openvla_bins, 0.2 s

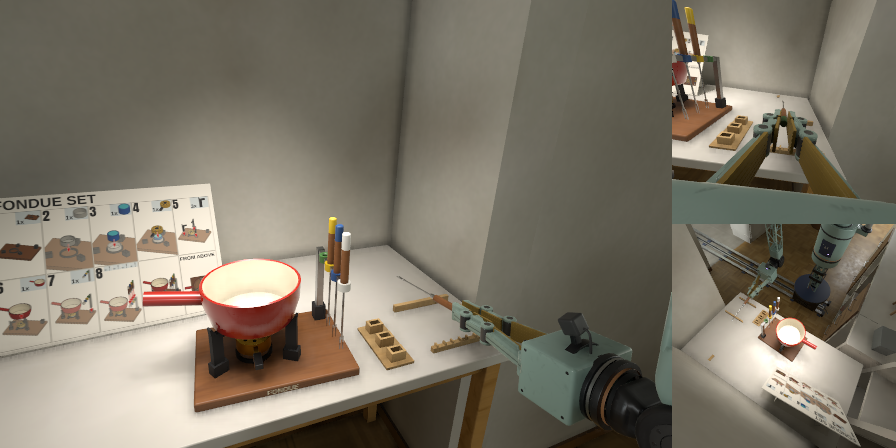R 247 168 681, -40 -17 90, 92 -10 38, 12. Camera 1200, 3 -94 -34

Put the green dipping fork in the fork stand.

114 105 124 109 131 121 1
